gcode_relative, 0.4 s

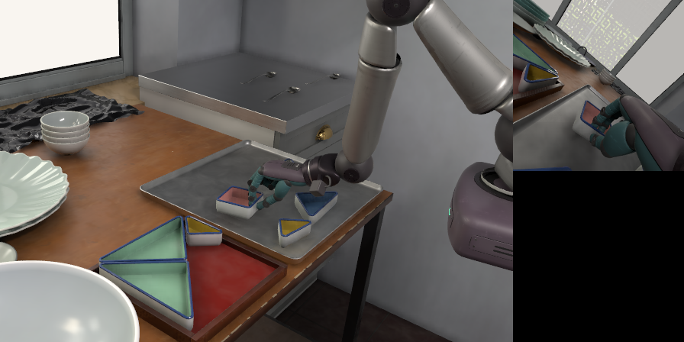R 548 45 864, 44 1 -90, 90 1 44, 1, tips 15 39 124, 24 54 125, 6 54 126, -10 40 62, -21 39 56. Base. Camera 166 1032 1435, 33 -84 -42, -91 -40 8

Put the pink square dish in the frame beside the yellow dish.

G91 G1 X-11.1 Y58.2 Z34.7 A-0.1 B-0.3 C10.1 S0.0
M100 (middle) 0.6 -0.8 -1.0
M100 (ring) 0.1 0.5 -3.0
M100 (little) -0.5 -0.1 -1.9
